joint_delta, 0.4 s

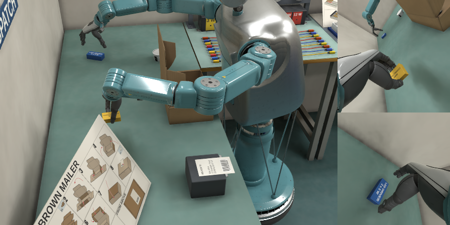R joints 99 43 -82 61 50 -72 47, 713 -429 838, -8 -16 -98, 89 -46 0, 96, tips 15 -12 123, 21 104 125, 4 106 126. L joints 112 48 -93 71 124 -69 -70, 634 257 903, 17 1 -98, -8 100 0, 36, tips 15 -21 125, 21 -71 126, 4 -71 125. Torso joints 160. Base. Camera 582 1418 1753, -10 -80 -59, -99 13 -1

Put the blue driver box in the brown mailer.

R463502500501487542503500t500503501i500499501m500497500 L500501500501500500500485t500487498i500508498m500504499 B500500500
